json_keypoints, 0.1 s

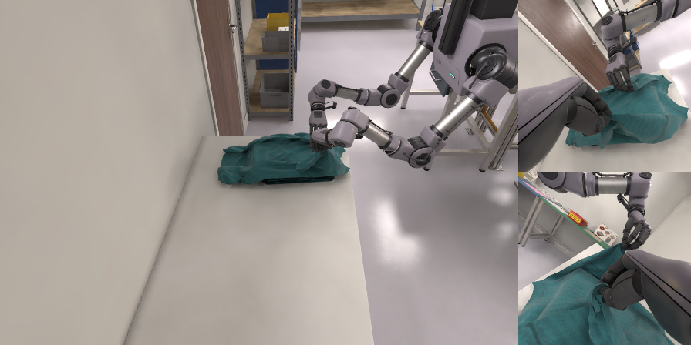R 542 0 924, 3 42 -90, 7 90 43, 0, tips 14 49 120, 22 59 126, 5 59 126, -11 52 122, -29 53 109. L 568 167 1013, 7 -20 -98, -34 92 -21, 0, tips 14 -48 121, 21 -57 126, 5 -57 125, -11 -50 122, -29 -52 110. Base. Camera 793 1221 1868, 3 -74 -67, -100 2 -6
{"right": {"points": [537.6, -51.3, 1032.7, 540.9, -9.4, 919.8, 542.4, 8.6, 928.4], "thumb": [14.5, 48.9, 119.5], "index": [21.5, 59.4, 125.8], "middle": [5.0, 59.0, 126.2], "ring": [-11.2, 51.8, 121.9], "little": [-29.2, 52.6, 109.3]}, "left": {"points": [559.8, 190.7, 1129.8, 564.7, 176.0, 1010.4, 571.5, 157.7, 1014.6], "thumb": [13.8, -47.6, 121.1], "index": [21.3, -56.8, 125.7], "middle": [5.0, -56.9, 125.0], "ring": [-11.0, -50.1, 121.8], "little": [-29.1, -51.9, 109.6]}, "base": [0.0, 0.0, 0.000]}

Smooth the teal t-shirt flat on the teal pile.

{"right": {"points": [537.6, -51.3, 1032.7, 540.9, -9.3, 919.9, 542.4, 8.7, 928.4], "thumb": [20.7, 76.8, 101.7], "index": [19.5, 33.6, 113.9], "middle": [5.0, 44.6, 119.3], "ring": [-11.3, 51.7, 121.5], "little": [-29.5, 52.7, 109.3]}, "left": {"points": [559.8, 190.7, 1129.9, 564.7, 176.0, 1010.5, 571.5, 157.6, 1014.7], "thumb": [21.0, -79.8, 100.1], "index": [19.3, -32.2, 113.7], "middle": [5.0, -44.4, 119.0], "ring": [-11.2, -50.6, 121.8], "little": [-29.3, -51.8, 109.6]}, "base": [0.0, 1.7, 0.000]}
